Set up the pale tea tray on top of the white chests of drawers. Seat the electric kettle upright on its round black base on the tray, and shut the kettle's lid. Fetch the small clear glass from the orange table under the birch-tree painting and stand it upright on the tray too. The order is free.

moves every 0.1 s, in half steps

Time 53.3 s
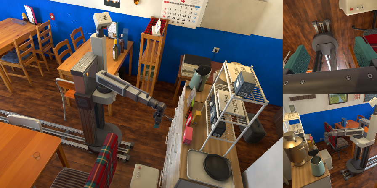C542 R559796488500600500476500403094e538747502

hold
R500496500
R500488500e500488500
R500478500e500478500
R500466500e500466500
R500454500e500458500
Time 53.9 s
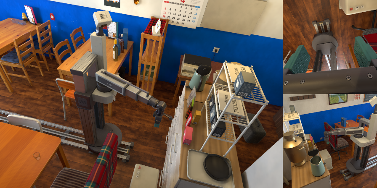C542 R559792488500600500476500403094e538744502

R500442500e500452500
R500436500e500450500
R500440500e500452500
R500438500e500452500
R500438500e500452500
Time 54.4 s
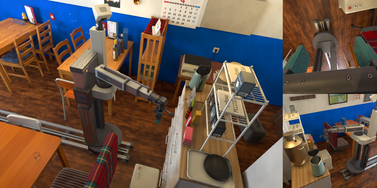C542 R559780488500600500476500403094e538731502

R500436500e500452500
R500438500e500452500
R500438500e500452500
R500438500e500452500
R500440500e500452500
